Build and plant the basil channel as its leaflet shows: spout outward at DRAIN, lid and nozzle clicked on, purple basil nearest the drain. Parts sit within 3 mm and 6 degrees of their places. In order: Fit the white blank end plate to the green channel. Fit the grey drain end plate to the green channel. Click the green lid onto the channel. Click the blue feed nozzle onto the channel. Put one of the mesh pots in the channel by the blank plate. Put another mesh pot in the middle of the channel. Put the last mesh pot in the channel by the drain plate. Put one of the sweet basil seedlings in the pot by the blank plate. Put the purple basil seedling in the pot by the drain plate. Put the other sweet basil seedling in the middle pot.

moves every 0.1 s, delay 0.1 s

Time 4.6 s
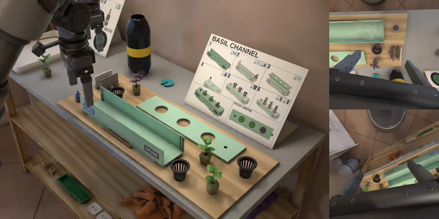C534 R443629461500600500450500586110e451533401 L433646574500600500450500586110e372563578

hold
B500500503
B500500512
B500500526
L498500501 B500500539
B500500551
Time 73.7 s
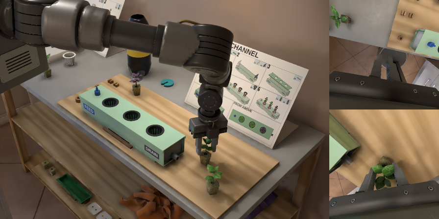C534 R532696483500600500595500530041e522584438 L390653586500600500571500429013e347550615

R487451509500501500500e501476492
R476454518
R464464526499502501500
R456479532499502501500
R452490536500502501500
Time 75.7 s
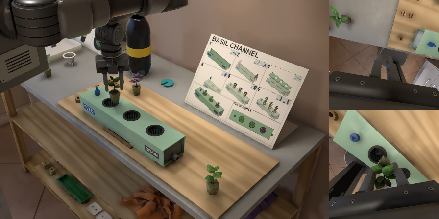C534 R452674540500600500599500516041e499578514 L389653586500600500571500429013e347550615

hold
hold
hold
hold
R500507500500500499500
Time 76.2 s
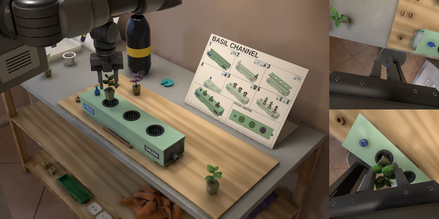C534 R448674543499600500599501516041e496578518 L390653586500600500571500429013e347550615

R501514500499500499500
R501520500
R501521501
R500524500
R500524500
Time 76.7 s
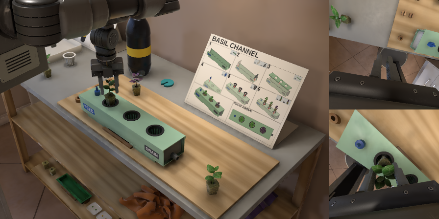C534 R448681543500600499599500516041e495584518 L389653586500600500571500429013e347550615

R500520499
R500514500501500499517
R500507500
hold
hold
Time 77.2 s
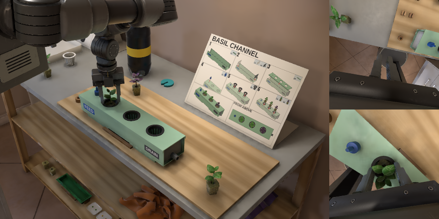C534 R448690543501600499599499516057e494590518 L389653586500600500571500429013e347550615

R500500499
hold
hold
R500500500
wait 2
R500488500
R500474500
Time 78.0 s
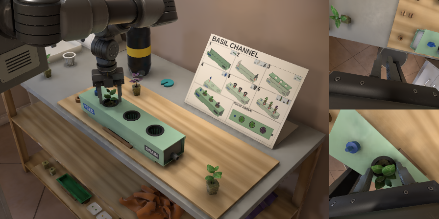C534 R448690543501600500599499516058e494591518 L389653586500600500571500429013e347550615

R501458502
R502452506499501500500
R509462521499506500500e500467504
R517481538500511501500e496480506
R522499550500515501500e491496509
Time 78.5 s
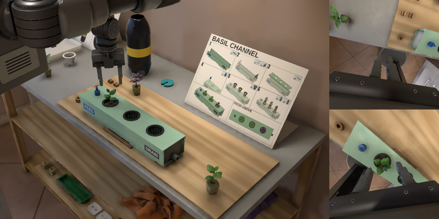C534 R450672548501600499599499511058e495577519 L389653586500600500571500429013e347551615

R525508554500516501500
R524515553500516500500
R524514553500516500500
R522513552501515500500
R521513548501514499500
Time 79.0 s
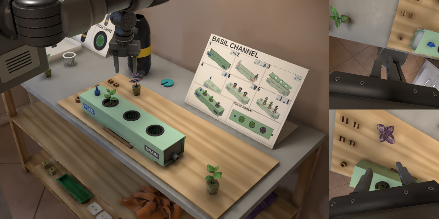C534 R462676575499600498599501484058e488579525 L389653586500600500571500429013e347550615

R518511540501512499500
R513509529501509499500
R508505516
hold
R500500500500500500500
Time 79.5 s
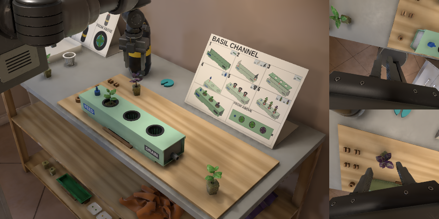C534 R469680590499600499595500469058e473585534 L389653586500600500571500429013e347550615

R500500499
hold
hold
R501510499
R501519497501500499500
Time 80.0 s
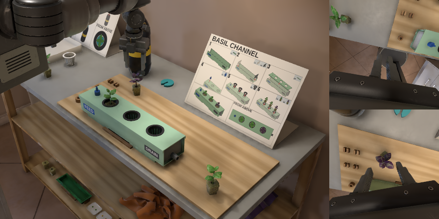C534 R469680590499600499595500469058e473585534 L389653586500600500571500429013e347550615

R501527497
R501528498
R500530500
R499527500
R499521501
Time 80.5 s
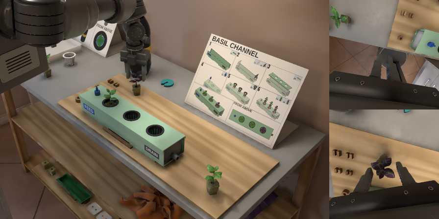C534 R469693589500600500595500469058e469593534 L389653586500600500571500429013e347550615

R500515500
hold
hold
R500500500
R500500500500500500497
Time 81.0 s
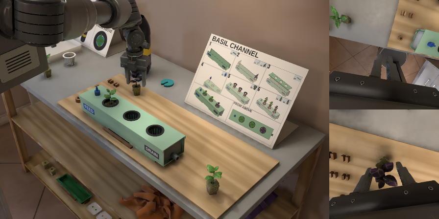C534 R469699589500600500595500469058e465599535 L389653586500600500571500429013e347550615

hold
hold
R500500500500500500497
hold
R500500499500500500497
hold
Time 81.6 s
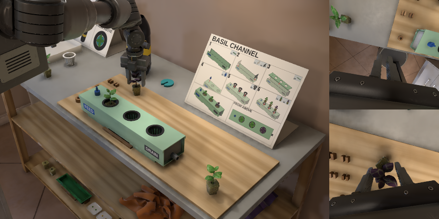C534 R469699589500600500595500469052e465599535 L389653586500600500571500429013e347550615

R500500500500500500497
hold
R500500500500500500497
hold
hold
